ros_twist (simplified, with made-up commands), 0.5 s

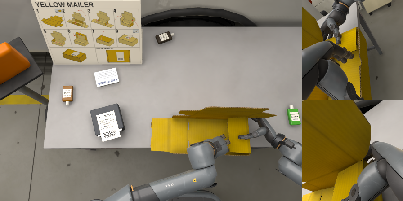R 581 -87 73, 3 95 -30, 98 -9 -20, 96, tips 17 -9 122, 29 106 124, 6 107 125, -18 107 121. L 462 45 93, -6 6 -100, -43 90 8, 96, tips 17 9 122, 29 -106 123, 6 -109 125, -18 -107 121. Base. Camera 422 293 1014, 25 0 -97, 4 -100 1

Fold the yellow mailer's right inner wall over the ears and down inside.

right_twist: {linear: {x: 0.000, y: 0.000, z: 0.000}, angular: {x: 0.00, y: 0.00, z: 0.00}}
right_gripper: {position: 0.096}
right_thumb: {thumb_x: 0.000, thumb_y: 0.000, thumb_z: 0.000}
right_index: {index_x: 0.000, index_y: 0.000, index_z: 0.000}
right_middle: {middle_x: 0.000, middle_y: 0.000, middle_z: 0.000}
right_ring: {ring_x: 0.000, ring_y: 0.000, ring_z: 0.000}
left_twist: {linear: {x: 0.106, y: -0.059, z: 0.032}, angular: {x: 0.00, y: 0.00, z: -0.01}}
left_gripper: {position: 0.096}
left_thumb: {thumb_x: 0.000, thumb_y: 0.006, thumb_z: -0.002}
left_index: {index_x: 0.000, index_y: 0.000, index_z: 0.000}
left_middle: {middle_x: 0.000, middle_y: 0.000, middle_z: 0.000}
left_ring: {ring_x: 0.000, ring_y: 0.000, ring_z: 0.000}
cmd_vel: {linear: {x: 0.000, y: 0.000}, angular: {z: 0.000}}
